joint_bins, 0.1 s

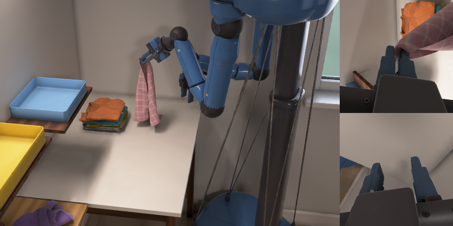R joints -25 -7 112 -9 -101 -41, 387 -114 93, 13 -11 -99, 89 -42 17, 44. L joints -24 2 142 -18 -96 -76, 497 107 359, 76 0 -65, -65 0 -76, 9. Torso joints 747. Base. Camera -502 1750 1232, 40 -76 -51, -88 -47 0

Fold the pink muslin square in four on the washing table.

128 128 128 128 128 128 118 128 127 128 128 129 128 14 128 126 134 134
